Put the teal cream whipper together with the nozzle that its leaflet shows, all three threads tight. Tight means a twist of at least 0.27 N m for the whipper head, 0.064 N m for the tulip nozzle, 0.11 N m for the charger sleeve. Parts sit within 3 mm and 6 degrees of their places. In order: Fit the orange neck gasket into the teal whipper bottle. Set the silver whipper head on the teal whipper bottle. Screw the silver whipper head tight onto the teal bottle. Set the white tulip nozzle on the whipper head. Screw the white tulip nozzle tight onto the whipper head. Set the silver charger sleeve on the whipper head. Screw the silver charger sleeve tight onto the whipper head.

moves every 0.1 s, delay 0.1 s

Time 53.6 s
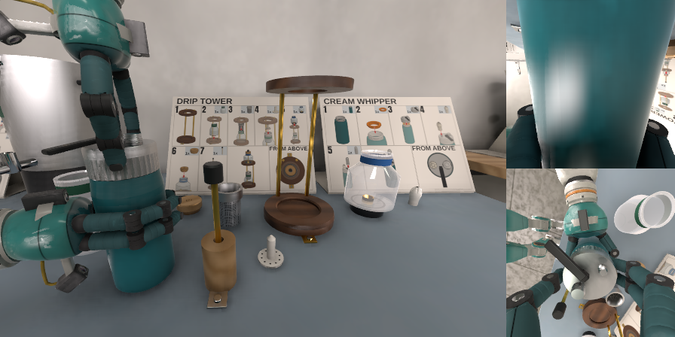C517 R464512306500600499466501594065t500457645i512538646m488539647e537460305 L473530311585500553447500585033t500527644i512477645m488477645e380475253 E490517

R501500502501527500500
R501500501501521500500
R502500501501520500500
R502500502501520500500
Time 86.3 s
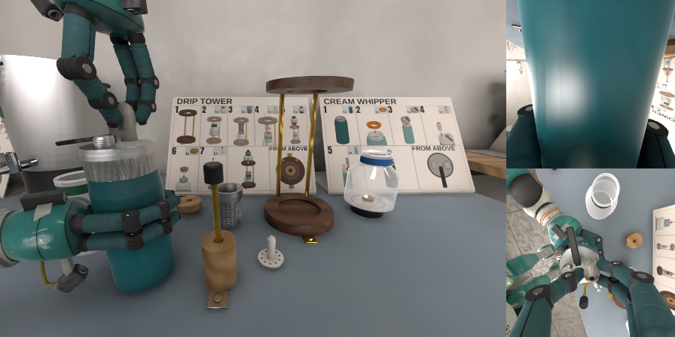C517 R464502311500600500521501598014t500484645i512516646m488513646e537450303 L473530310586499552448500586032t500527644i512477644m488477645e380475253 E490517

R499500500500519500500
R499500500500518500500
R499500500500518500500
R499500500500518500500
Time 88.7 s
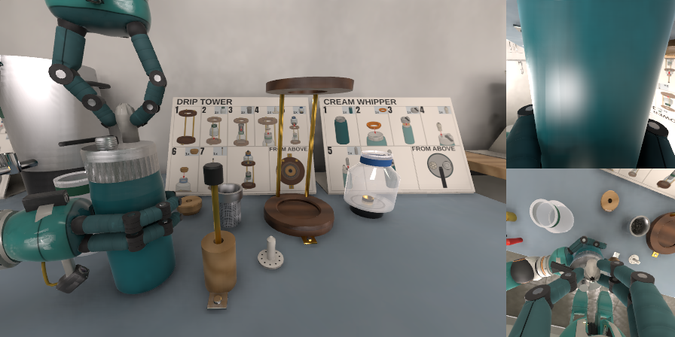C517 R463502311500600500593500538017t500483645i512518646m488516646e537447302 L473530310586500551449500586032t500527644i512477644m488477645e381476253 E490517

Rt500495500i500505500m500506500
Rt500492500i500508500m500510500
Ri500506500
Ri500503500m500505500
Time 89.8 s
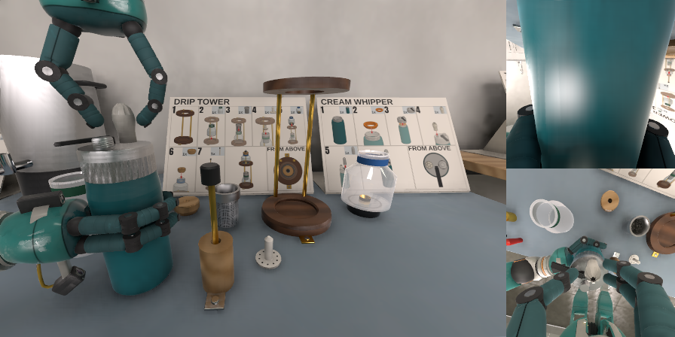C517 R461502310500600500592500540035t500474645i512525647m488526646e535447303 L471530309585500553447500585032t500527644i512477644m488477645e380476250 E488517

E412500
E425500
hold
hold
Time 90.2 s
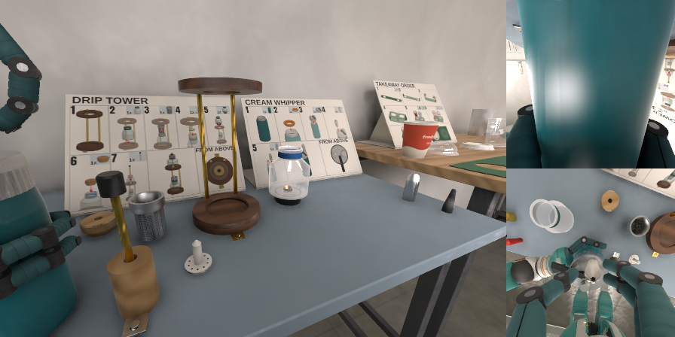C517 R435502291500600500573500568035t500474645i512525647m488526646e507447309 L445530294562500579421500562033t500527644i512476645m488477645e379476207 E469517

hold
hold
hold
Li500508499
hold
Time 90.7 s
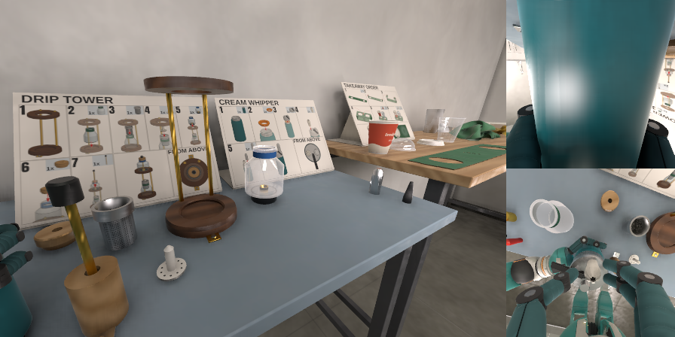C517 R431502286500600500568500574035t500474645i512525647m488526646e501447309 L440530289556500583417500556033t500527644i512476645m488477645e381476198 E465517

R501497500500498500500t500493500i500506500m500506500
R504487501500494500500t500492500i500508500m500507500
R511477503500487500500
R525473508500477500500
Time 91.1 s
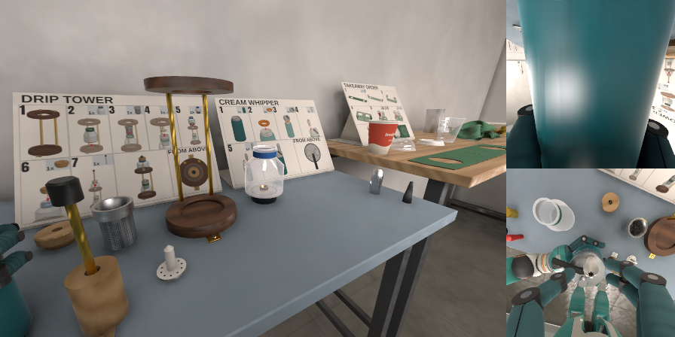C517 R432498286500600500563500578046t500468645i512531647m488531646e502446310 L440530289556500583417500556033t500527644i512476645m488477645e381476198 E465517

R538475512500469499500i500501500
R546482515500466499500
R549490516500465499500e542498525
R551496516500466499500e546501524
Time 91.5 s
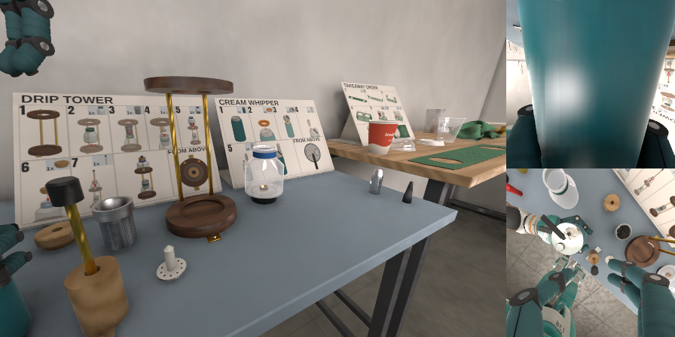C517 R449488292499600500520500598050t500466645i512533647m488532646e515442318 L440530289556500583417500556033t500527644i512476645m488477645e381476198 E465517

R551499516499467499500e548505522
R551501517499467499500
R550503517500468499500
R550504518500468498500
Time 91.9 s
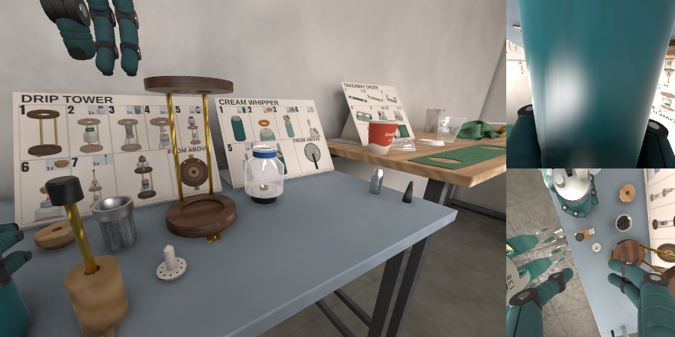C517 R472488299499600500470500595050t500466645i512533647m488533646e536443328 L440530289556500583417500556033t500527644i512476645m488477645e381475198 E465517

R550504519500468498500
R549504520499468499500
R549504520499468499500
R548505521500468499500
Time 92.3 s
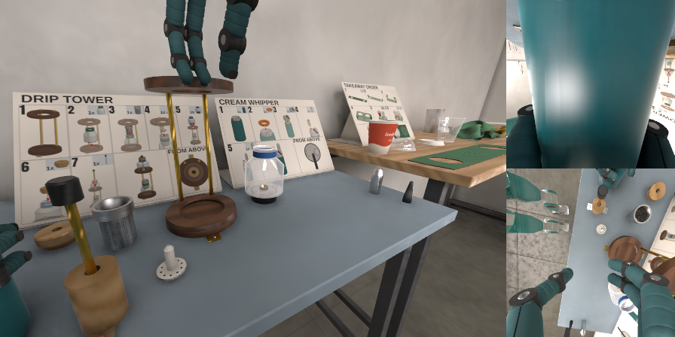C517 R494489307499600500428500570050t500466645i512533647m488533646e559448332 L440530289556500583417500556033t500527644i512476645m488477645e381475198 E465517

R547506522500468499500e556504489
R547507524499468499500e556500483
R546507525499468499500e555497478
R545508526500469500500
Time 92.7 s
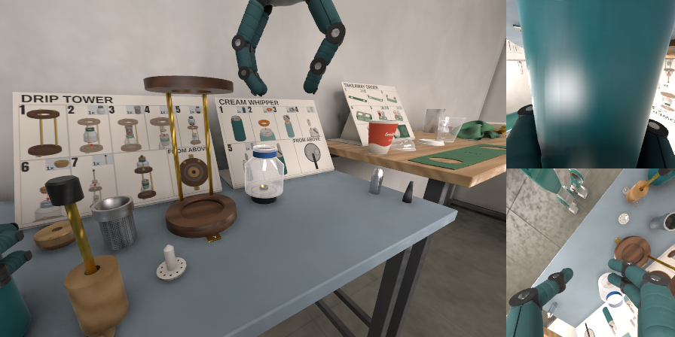C517 R515492318500600500404500528050t500466645i512533647m488533646e584450327 L440530289556499583417500556033t500527644i512476645m488477645e381475198 E465517

R544508526500470500500
R544509527500472500500
R543510529500475500500
R542510530500477500500
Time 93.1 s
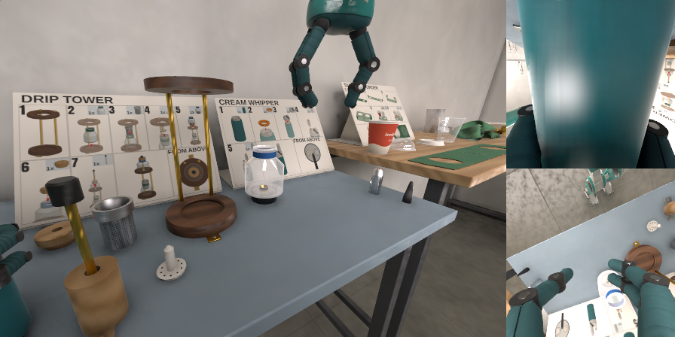C517 R535496330499600500401499485050t500466645i512533647m488533646e606447314 L440530289556499583417500556033t500527644i512476645m488477645e381476198 E465517

R541511531501478500500
R540512531501480500500
R539513532500482500500
R539513533500484500500
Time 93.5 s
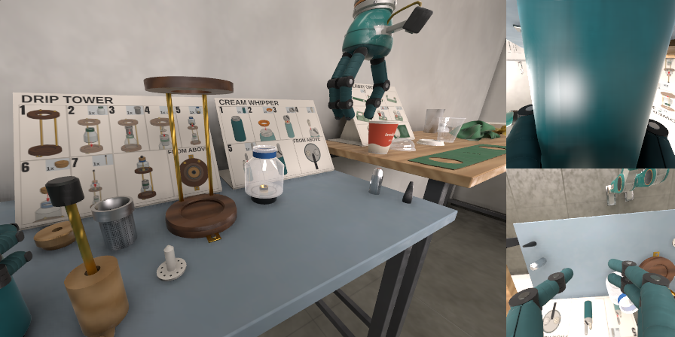C517 R554501344500600500411500455050t500466645i512533647m488533646e615441302 L440530289556499583417500556033t500527644i512476645m488477645e381476198 E465517

R539513533501485500500
R538514533501486500500
R537516533501486500500
R536519533501484500500
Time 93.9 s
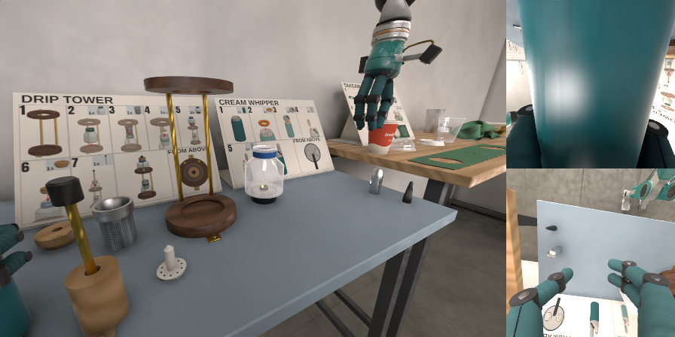C517 R571507358500600500423499436050t500466645i512533647m488533646e616440299 L440530289556500583417500556033t500527644i512476645m488477645e381476198 E465517

R534523532501482500500
R531528529501479500500
R526529525501476500500
R518527517501477499500
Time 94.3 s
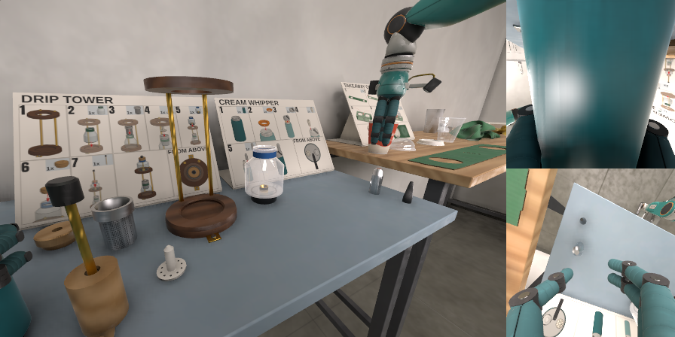C517 R586518372499600500445499417050t500466645i512533647m488533646e615444304 L440530289556500583417500556033t500527644i512476645m488477645e381476198 E465517

R510523510501481499500
R504518505501485500500
R502513502501490500500
R500507500500495500500
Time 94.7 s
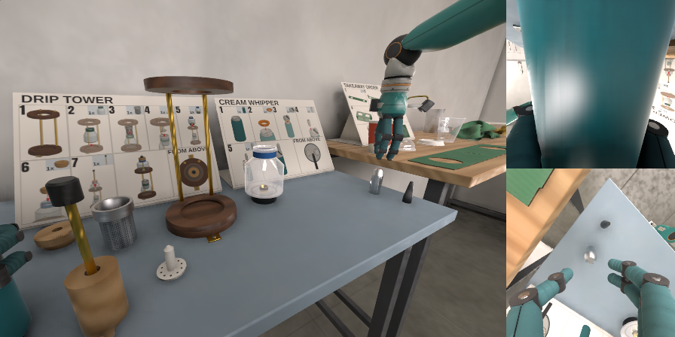C517 R591528376500600500469500405050t500466645i512533647m488533646e613448307 L440530289556500583417500556033t500527644i512476645m488477645e381476198 E465517

hold
hold
R500504500 Li500509498m500509499
R501510501
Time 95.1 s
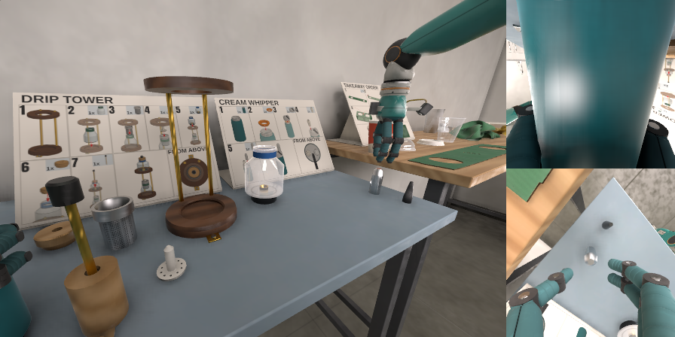C517 R591529376500600500472500404050t500466645i512533647m488533646e613449308 L440530289556499583417500556033t500527644i512476645m488477645e381476198 E465517

R501516501
R501519501501500500500
R501520501
R500517500
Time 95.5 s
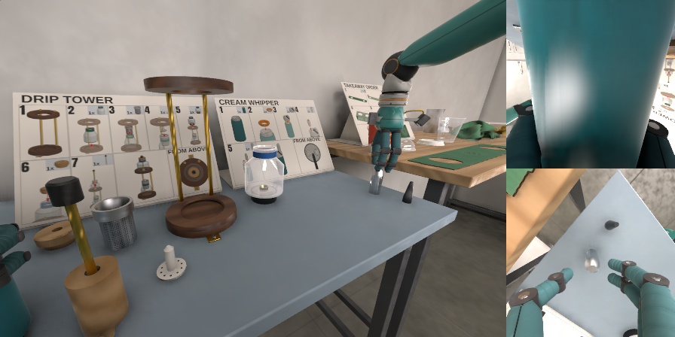C517 R591536376500600500472500404050t500466645i512533647m488533646e612451309 L440530289556500583417500556032t500527644i512477644m488477645e381476198 E465517

R500512500
R500508500
hold
R500501500
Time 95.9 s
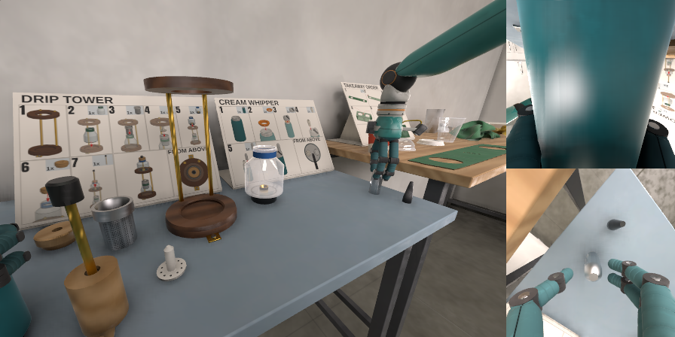C517 R591541376500600500472500404050t500466645i512533647m488533646e612453310 L440530289556500583417500556032t500527644i512477644m488477645e381476198 E465517

hold
Li500507499m500510498
Rt500504500i500496500m500496500
Rt500512500i500488500m500488500
R500501499i500488500
Rt500512500i500488500m500488500
Rt500512500i500488500m500488500
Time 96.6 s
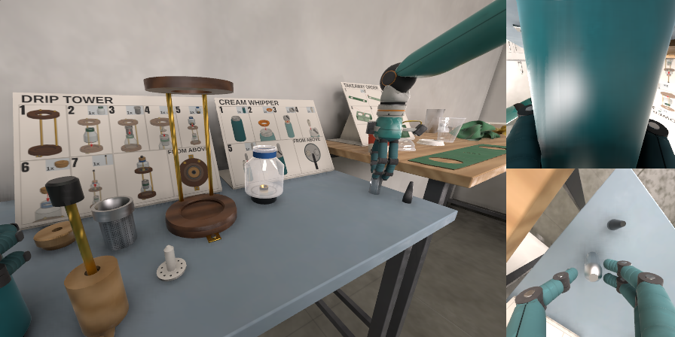C517 R591541376500600501472501404032t500475645i512524647m488524646e612453310 L440530289556499583417500556032t500527644i512477644m488478644e381476198 E465517

Rt500503499i500497499m500498499
Rt500509496i500492497m500494497
R500500500t500516492i500487494m500488495
Rt500520491i500484494m500485495
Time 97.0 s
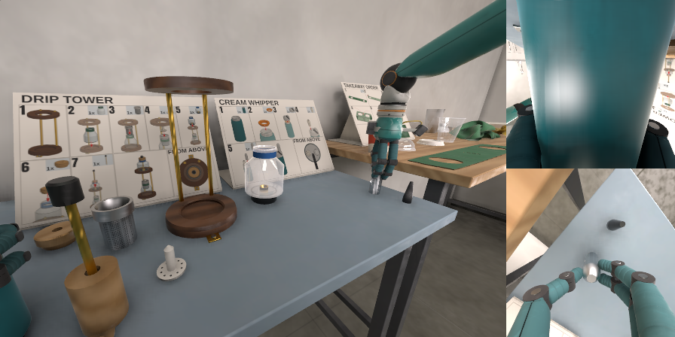C517 R591541376500600501472501404020t500481645i512518647m488518646e612453310 L440530289556499583417500556032t500527644i512477644m488478644e381476198 E465517

hold
Ri500484494
hold
hold
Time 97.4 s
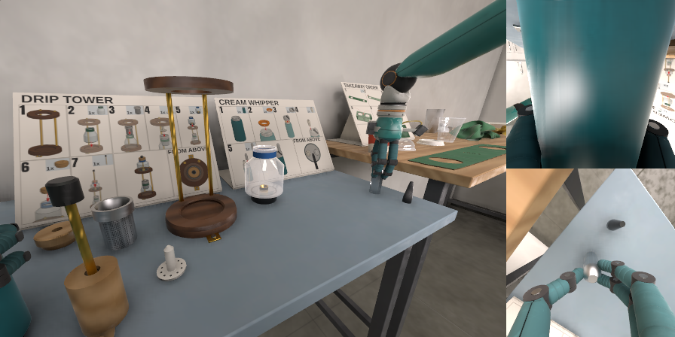C517 R591541376500600501472501404017t500483644i512518646m488516646e612453310 L440530289556500583417500556032t500527644i512477644m488478644e381476198 E465517

E508499
E531497
E564495
E594493
E611492
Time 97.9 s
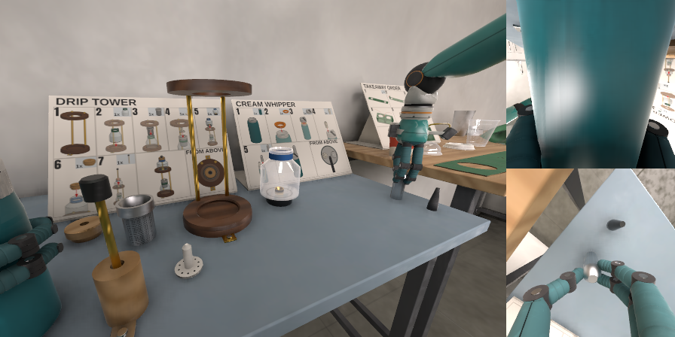C516 R608542365500600501461501408017t500483644i512518646m488516646e621453297 L448530296565499576424500565032t500527644i512477644m488478644e378476212 E471517

E609492
E588493
E555496
hold
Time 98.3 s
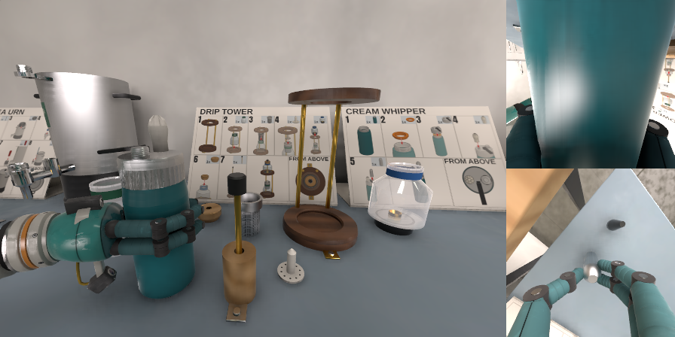C514 R659542304500600501424501435017t500483644i512518646m488516646e640454238 L485531313592499539461500592032t500527644i512477644m488478644e385477269 E498515

hold
hold
hold
hold
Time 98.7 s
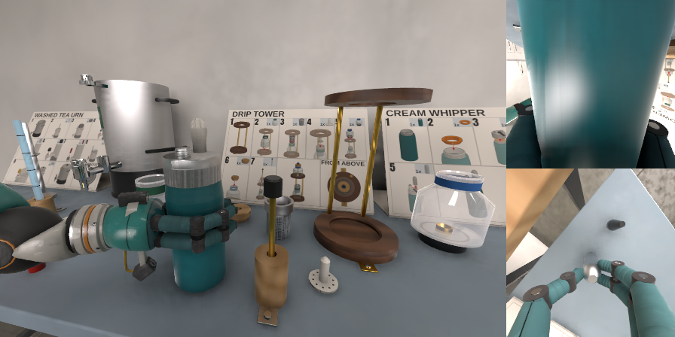C514 R665542289500600500419501442017t500483644i512518646m488516646e641454225 L493531315595500531469500595032t500527644i512477644m488478644e390477280 E503514

hold
R495490500500495500500
R487480500500489500500
R475473500500487500500
R463471500499486500500
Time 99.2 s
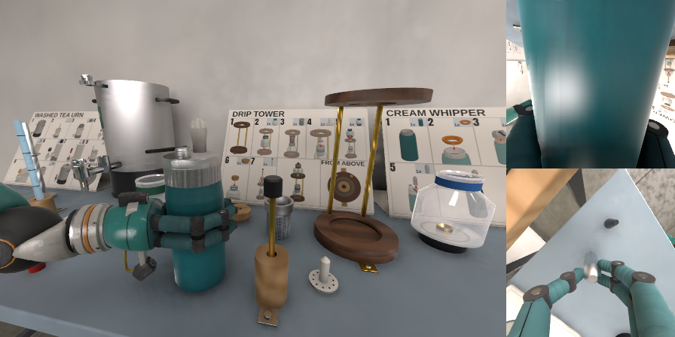C514 R661537289500600501425501434017t500483644i512518646m488516646e640452223 L493531315595500531469500595032t500527644i512477644m488478644e390477280 E503514

R456473500500487500500
R454476500500490500500
R453478499499492500500
R453480500499492500500
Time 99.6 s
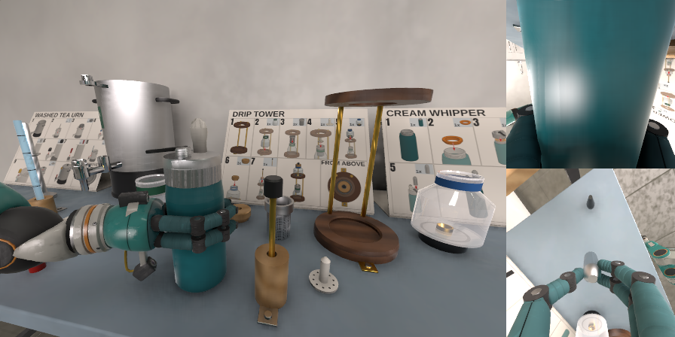C514 R642525290501600500438501422016t500483644i512518646m488516646e639445218 L493531315595499531469500595032t500527644i512477644m488478644e390477280 E503514

R452481501500492501500
R452481501500491501500
R452481501500490500500
R452482501500490500500
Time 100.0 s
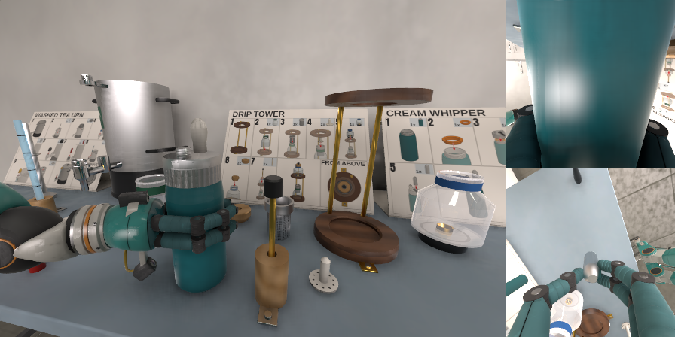C514 R620517290501600500449501414016t500483644i512518646m488516646e639444218 L493531315595500531469500595032t500527644i512477644m488478644e390477280 E503514

R452482501499488501500
R452482502499486501500e500509524
R452482502499483500500
R452481503500480500500
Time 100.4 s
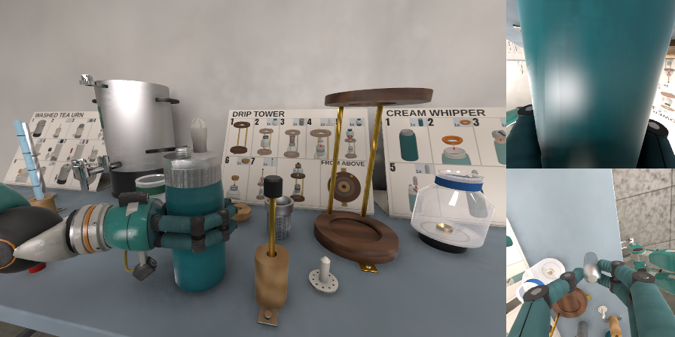C514 R599509291501600500467500406016t500483644i512518646m488516646e639448226 L493531315595500531469500595032t500527644i512477644m488478644e390477280 E503514

R452482503500477500500
R452481504500474500500
R452482505499471500500
R452483506499470500500e477506549
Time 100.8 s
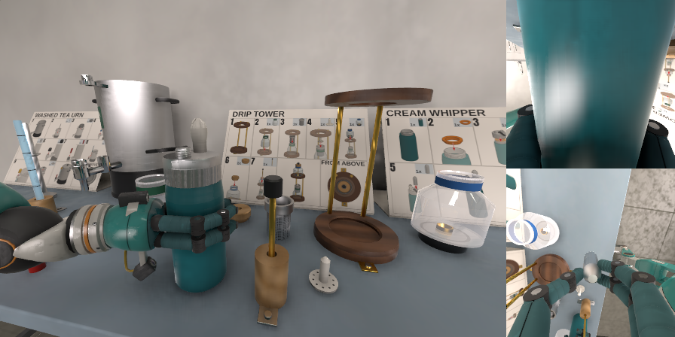C514 R577500292501600500504500400016t500483644i512518646m488516646e635452244 L493531315595500531469500595032t500527644i512477644m488478644e390477280 E503514

R451484506500472500500e473503547
R451486507500474500500e469501545
R450488507499477500500e464495542
R450489508500480501500e461488536
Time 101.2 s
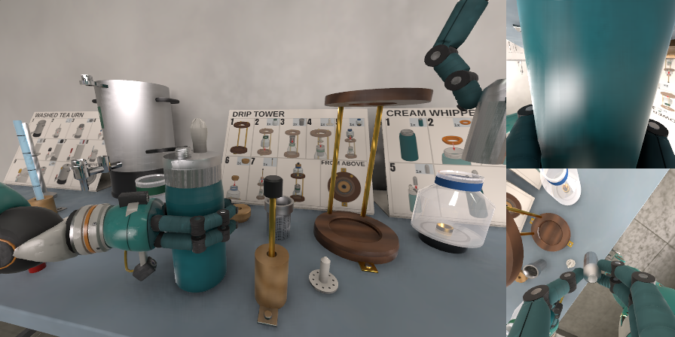C514 R555494295501600500544499410016t500483644i512518646m488516646e623454265 L493531315595499531469500595032t500527644i512477644m488478644e390477280 E503514

R450490508500483501500t500518493i500483493e460489532
R450492508500485500500e458486528
R449492508500486500500e456484524 Li500506500m500508500
R449493508500488501500e455490522
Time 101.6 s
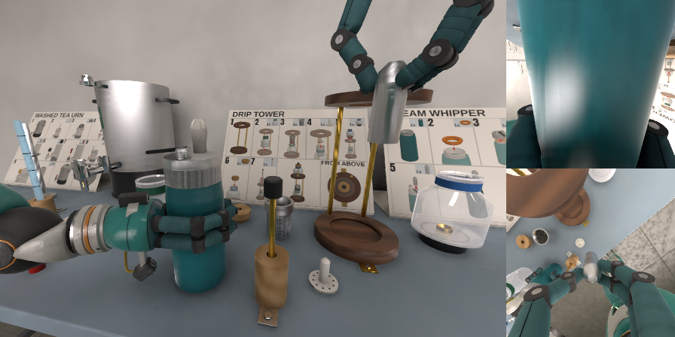C514 R532490299501600500566499425016t500483645i512518646m488516646e604449280 L493532315595499531469500595032t500527644i512477644m488478644e390477280 E503514

R449494509500489501500e452494520
R449495509501489500500 Li500508499m500511498
R449495509501490500500
R450497509500491501500
